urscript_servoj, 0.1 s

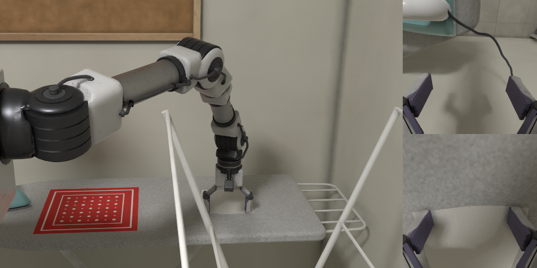R joints 104 41 65 -16 -36 -22, 537 -604 881, 0 0 -100, 10 100 0, 96. L joints 119 0 68 0 -51 0, 680 247 1060, 0 0 -100, 0 100 0, 96. Torso joints 785. Camera -758 -399 1568, 94 -9 -33, -9 -100 2
servoj([1.8182, 0.7239, 1.1378, -0.2724, -0.6342, -0.3926]) # right
rq_move(0) # right
servoj([2.0824, 0.0011, 1.1917, -0.0006, -0.8869, -0.0006]) # left
rq_move(0) # left
set_torso([0.785])

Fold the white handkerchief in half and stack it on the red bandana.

servoj([1.8084, 0.7217, 1.1285, -0.2605, -0.6347, -0.4015]) # right
servoj([2.0817, 0.0006, 1.1903, -0.0005, -0.8877, -0.0002]) # left
